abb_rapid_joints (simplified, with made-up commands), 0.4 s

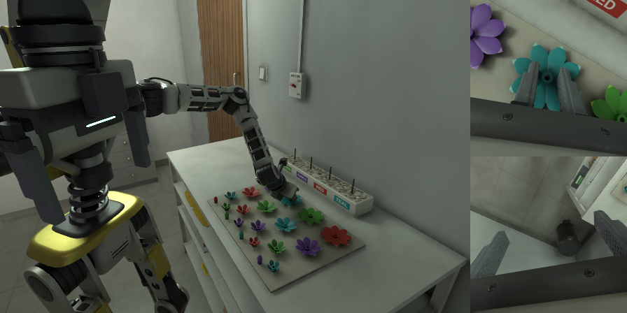R joints 145 48 -114 110 -51 97 -123, 349 -203 450, 0 0 -100, 0 100 0, 110. L joints 79 54 -127 92 -143 69 135, 442 460 32, 26 62 -74, 92 -39 0, 25. Torso joints 469. Base. Camera 583 -373 583, -37 83 -41, 92 38 -5
T_ROB_R: MoveAbsJ [144.8,48.2,-113.6,109.9,-51.0,97.0,-123.5], v10, fine, tool0;
T_ROB_R: g_MoveTo 110.0;
T_ROB_L: MoveAbsJ [78.9,54.4,-127.0,91.6,-142.8,69.1,135.2], v10, fine, tool0;
T_ROB_L: g_MoveTo 25.0;
Set_torso [468.7];
Set_base [0.0,0.0,0.0];

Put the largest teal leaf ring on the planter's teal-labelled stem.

T_ROB_L: MoveAbsJ [78.6,54.3,-126.8,91.1,-142.7,68.7,135.6], v10, fine, tool0;
Set_base [0.1,-0.1,0.0];
